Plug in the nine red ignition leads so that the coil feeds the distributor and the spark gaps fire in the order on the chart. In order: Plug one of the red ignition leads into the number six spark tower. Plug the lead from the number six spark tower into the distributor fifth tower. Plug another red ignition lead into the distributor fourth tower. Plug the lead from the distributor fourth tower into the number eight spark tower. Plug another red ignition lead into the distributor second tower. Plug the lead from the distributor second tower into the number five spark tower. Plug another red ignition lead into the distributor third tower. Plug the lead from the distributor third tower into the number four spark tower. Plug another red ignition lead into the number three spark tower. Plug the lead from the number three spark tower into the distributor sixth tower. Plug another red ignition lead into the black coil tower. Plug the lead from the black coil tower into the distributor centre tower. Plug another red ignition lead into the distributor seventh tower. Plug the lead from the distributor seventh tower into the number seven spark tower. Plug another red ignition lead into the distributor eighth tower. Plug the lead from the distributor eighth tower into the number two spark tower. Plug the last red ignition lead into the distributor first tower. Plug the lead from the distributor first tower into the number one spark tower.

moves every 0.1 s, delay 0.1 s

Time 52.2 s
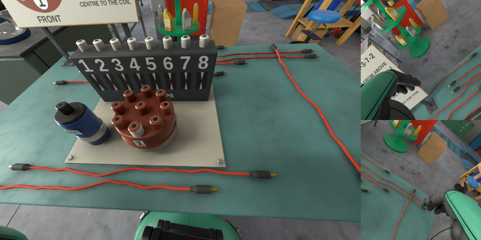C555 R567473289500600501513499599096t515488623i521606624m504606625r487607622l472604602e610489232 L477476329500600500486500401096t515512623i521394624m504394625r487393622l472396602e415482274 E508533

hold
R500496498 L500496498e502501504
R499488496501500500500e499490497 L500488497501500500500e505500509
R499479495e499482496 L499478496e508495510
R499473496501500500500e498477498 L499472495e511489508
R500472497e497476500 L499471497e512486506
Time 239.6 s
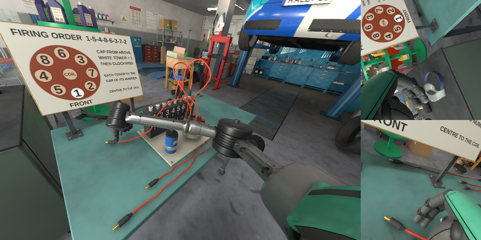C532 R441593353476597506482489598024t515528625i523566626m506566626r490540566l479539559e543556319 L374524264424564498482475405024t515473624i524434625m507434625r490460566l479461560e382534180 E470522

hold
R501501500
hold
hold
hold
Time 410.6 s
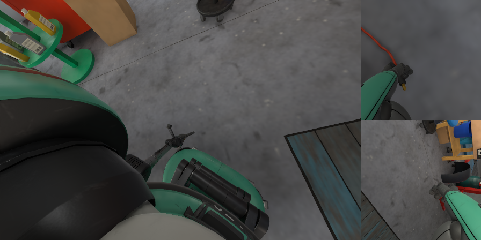C567 R616495237560580489478529593096t515464606i521630607m504630608r487631604l470624585e611512172 L453719285568564536567426505096t516536607i521370607m507370607r483370604l469375583e432593236 E535550

Lr509499500
Lm492501502
Lr510499499
Lm491502502
Lm490502501r511500499
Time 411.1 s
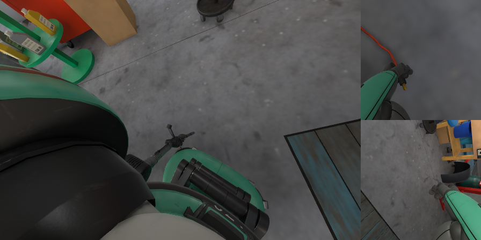C567 R616495237560580489478529593096t515464606i521630607m504630608r487631604l470624585e611512172 L453719285568564536567426505096t515536606i521370607m507370608r483369605l469375583e432593236 E535550

Lr512500499
Lm489502500
Lr513500499
Lm488502500
Lr514500499
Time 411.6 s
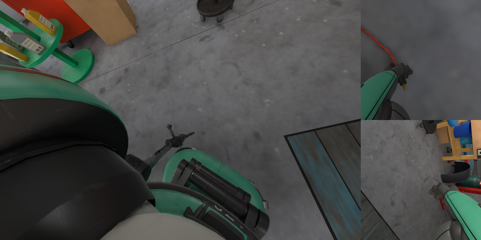C567 R616495237560580489478529593096t515464606i521630607m504630608r487631604l470624585e611512172 L453719285568564536567426505096t515536606i521370607m507370608r484369605l469375583e432593236 E535550

Lm487503500r515500499
Lm486503500
Lr516500498
Lm485502500
Lr517501498
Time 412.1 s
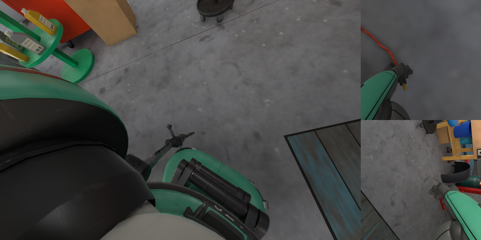C567 R616495237560580489478529593096t515464606i521630607m504630608r487631604l470624585e611512172 L453719285568564536567426505096t515536606i521370607m507370608r484369604l469375583e432593236 E535550

Lm484503500r518501499
hold
Lm483503500r519502499
hold
Lm482503500r520503499
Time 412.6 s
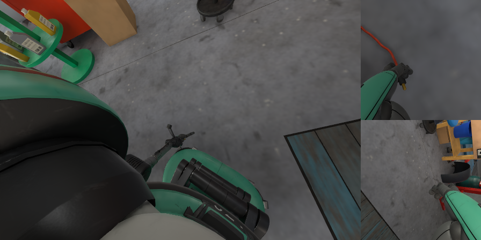C567 R616495237560580489478529593096t515464606i521630607m504630608r487631604l470624585e611512172 L453719285568564536567426505096t515536606i521370607m507370608r484368604l469375583e432593236 E535550

hold
Lm481502500r521503499
Lr522503499
Lm480502499r522504499
Lm479502499r523504500
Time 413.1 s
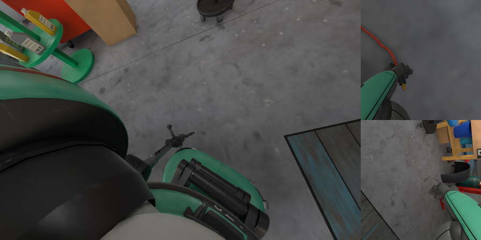C567 R616495237560580489478529593096t515464606i521630607m504630608r487631604l470624585e611512172 L453719285568564536567426505096t515536606i521370607m507370609r484368604l469375583e432593236 E535550

hold
Lm478502498r524505500
hold
Lr525506500
Lm477502498
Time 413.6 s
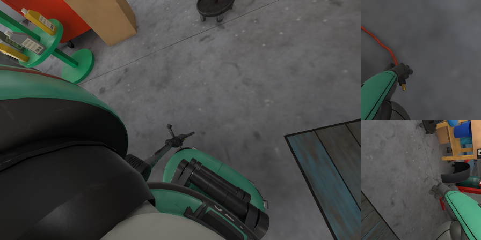C567 R616495237560580489478529593096t515464606i521630607m504630608r487631604l470624585e611512172 L453719285568564536567426505096t515536606i521370607m507370609r484368604l469375583e432593236 E535550

Lm477502497r525506500
hold
Lr524507500
hold
hold
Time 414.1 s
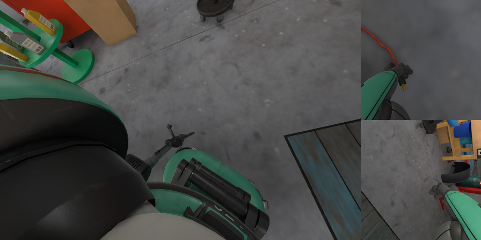C567 R616495237560580489478529593096t515464606i521630607m504630608r487631604l470624585e611512172 L453719285568564536567426505096t515536606i521370607m507371608r484369604l469375583e432593236 E535550

Lm476501498
hold
hold
hold
hold
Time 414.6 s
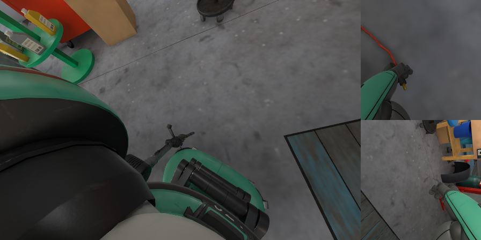C567 R616495237560580489478529593096t515464606i521630607m504630608r487631604l470624585e611512172 L453719285568564536567426505096t515536606i521370607m507370608r484370604l469375583e432593236 E535550

Lr524506500
hold
Lm476501498
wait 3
Lr524505500
Lm476502497
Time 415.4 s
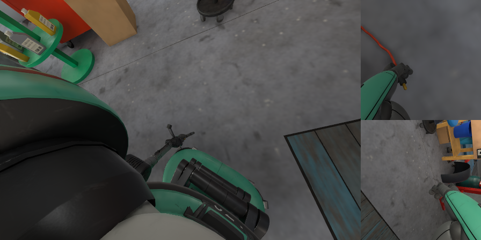C567 R616495237560580489478529593096t515464606i521630607m504630608r487631604l470624585e611512172 L453719285568564536567426505096t515536606i521370607m507369608r484370604l469375583e432593236 E535550

hold
hold
hold
hold
hold
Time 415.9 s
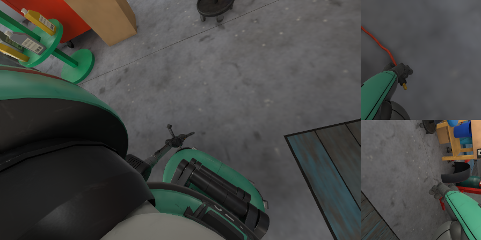C567 R616495237560580489478529593096t515464606i521630607m504630608r487631604l470624585e611512172 L453719285568564536567426505096t515536606i521370607m507369608r484369605l469375583e432593236 E535550

hold
Lm476502498
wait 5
Lm476503499
hold
hold
hold
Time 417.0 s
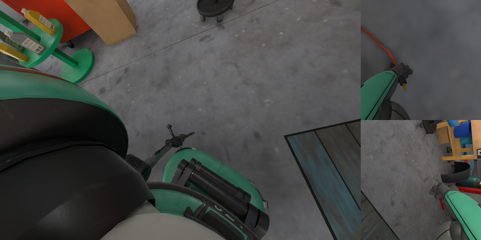C567 R616495237560580489478529593096t515464606i521630607m504630608r487631604l470624585e611512172 L453719285568564536567426505096t515536606i521370607m507370608r484370605l469375583e432593236 E535550

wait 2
L501496500501500499500
L502490501501500497500
L502483501502500494500
L504478502504500492500
L505474502505500491500m476503498
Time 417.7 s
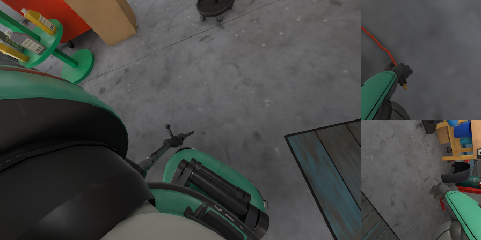C567 R616495237560580489478529593096t515464606i521630607m504630608r487631604l470624585e611512172 L454714286571560537563423504096t515536606i521370607m507370608r484370605l469375583e428591233 E535550

L507471503504501490500
L509466504505501488500
L511461505506500486500
L512458506506500486500m476502498r525504499
L514457508506501486500
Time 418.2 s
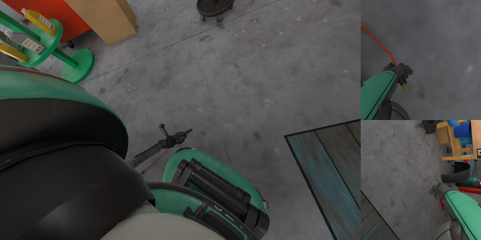C567 R616495237560580489478529593096t515464606i521630607m504630608r487631604l470624585e611512172 L458696288581541542546412496096t515536606i521370607m507370608r484370605l469375583e411583231 E535550

L515457509506501486500e462477533
L515458510505500487500e470479530
L517458512505500487500e477482526
L517458514506501488500m477503498
L518458514506501488500m477504498
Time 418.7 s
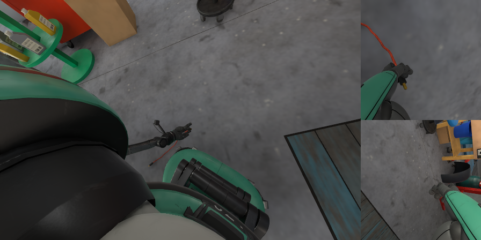C567 R616495237560580489478529593096t515464606i521630607m504630608r487631604l470624585e611512172 L467673294588517545525404488096t515536606i521370607m507369608r484369605l469375583e394572243 E535550

L519459514505500489500
L519460515505500490500r524505499
L519460515505500490500
L519460515504500490500
L519460516504500491500
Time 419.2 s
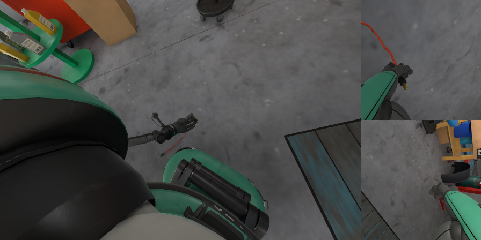C567 R616495237560580489478529593096t515464606i521630607m504630608r487631604l470624585e611512172 L476651301589497545507402480096t515536606i521370607m507370607r484370605l469375583e388566249 E535550

L519460516504501492500
L520460516504501492500m477503499
L520461516504500492500
L520461515504500492500
L520461515504500493500
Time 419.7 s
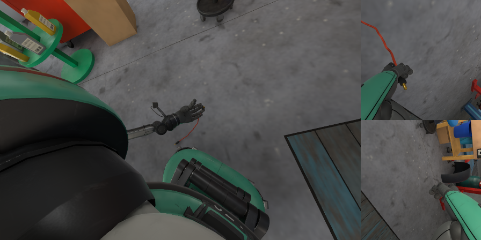C567 R616495237560580489478529593096t515464606i521630607m504630608r487631604l470624585e611512172 L487630310588481544493404473096t515536606i521370607m507370608r484370605l469375583e386563251 E535550

L520461516503500493500
L519461516503500493500m476503500
L520460516503500493500
L521460516503500493500
L521460517503500493500
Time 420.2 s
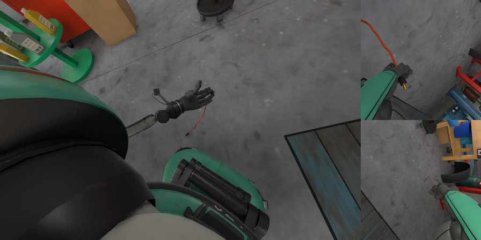C567 R616495237560580489478529593096t515464606i521630607m504630608r487631604l470624585e611512172 L497609318585468543481407469096t515536606i521370607m507369609r484370605l469375583e390568243 E535550

L520460517503500494500m476503498r524504498
L519461517503500494500
L519461516503500494500
L520460516503500494500
L519460516502499495500
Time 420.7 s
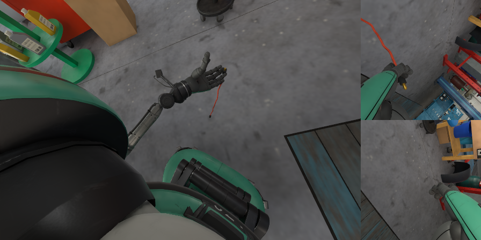C567 R616495237560580489478529593096t515464606i521630607m504630608r487631604l470624585e611512172 L506590326581458541471411464096t515536606i521370607m507369608r484369604l469375583e408582232 E535550

L518459516502499495500e529517510
L517459516502500495500m477504499r525505500e519513521
L516459515503500495500e513511528
L516459515502500495500m477504498e516510528
L516458514502500495500e524511526
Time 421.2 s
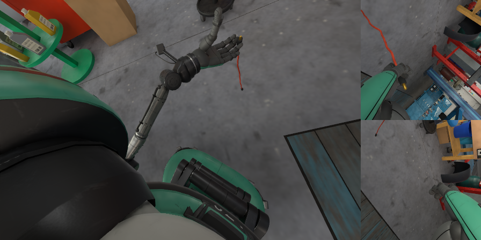C567 R616495237560580489478529593096t515464606i521630607m504630608r487631604l470624585e611512171 L517566335576448539463416460096t515536606i521370607m507370608r484369605l469375583e421590240 E535550

L515457514502500496500e530510524
L514458514502500496500e533509525
L514456514502500496500e534506527
L513459513501500497500e532503528
L510467510501500497500e524500522
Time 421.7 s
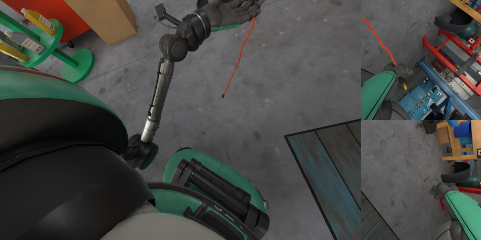C567 R616495237560580489478529593096t515464606i521630607m504630608r487631604l470624585e611512172 L525543343572441537456421458096t515536606i521370607m507370608r484369605l469375583e437595253 E535550

L507478506r525504499e516499515
L503489503m477504499
hold
hold
hold
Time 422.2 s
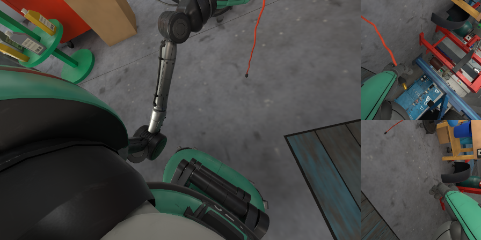C567 R616495237560580489478529593096t515464606i521630607m504630608r487631604l470624585e611512171 L527535345571439537455422457096t515536606i521370607m507370608r484369605l469375583e444595261 E535550

hold
Lm477503500
E493490
Lr524504498 E475465
E451432
